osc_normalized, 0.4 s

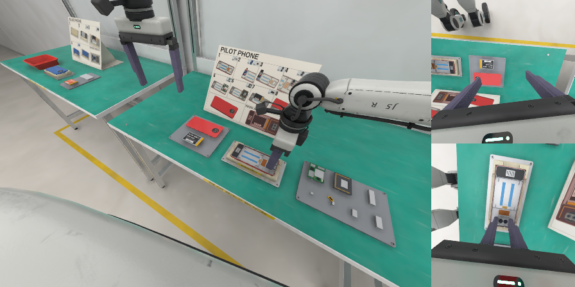R 468 -74 49, 0 0 -100, 98 -22 0, 29. L 519 335 235, 0 0 -100, 0 100 0, 128. Base. Camera 144 24 463, 62 20 -76, 31 -95 0

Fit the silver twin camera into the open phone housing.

[-0.003, -0.001, -0.049, -0.004, 0.013, -0.013, 0.57, 0.000, 0.000, 0.000, 0.000, 0.000, 0.000, -1.00, 0.000, 0.000, 0.000]
